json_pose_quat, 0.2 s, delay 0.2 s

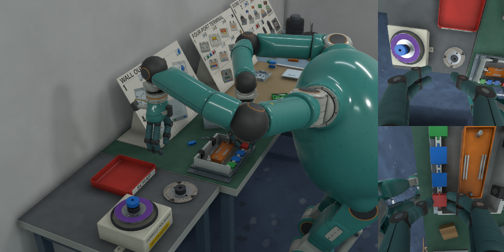R 296 128 50, 1 -1 -100, 100 -3 1, 24, tips 0 -23 146, 12 18 147, -12 18 146. L 427 477 222, 0 0 -100, 0 -100 0, 36, tips 0 27 146, 12 -26 147, -12 -26 147. Base. Camera -175 1494 955, 39 -78 -50, -91 -42 -5
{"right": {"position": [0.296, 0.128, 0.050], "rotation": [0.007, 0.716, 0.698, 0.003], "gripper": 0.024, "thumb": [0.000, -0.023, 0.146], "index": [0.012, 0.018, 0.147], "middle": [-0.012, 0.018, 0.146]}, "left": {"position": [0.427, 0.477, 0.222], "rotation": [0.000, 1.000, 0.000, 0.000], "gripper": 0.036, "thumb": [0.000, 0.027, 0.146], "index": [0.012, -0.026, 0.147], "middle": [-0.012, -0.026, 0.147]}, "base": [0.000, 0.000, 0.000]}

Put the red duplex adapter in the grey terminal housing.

{"right": {"position": [0.296, 0.128, 0.041], "gripper": 0.009, "thumb": [0.000, -0.016, 0.144], "index": [0.012, 0.013, 0.145], "middle": [-0.012, 0.012, 0.145]}}
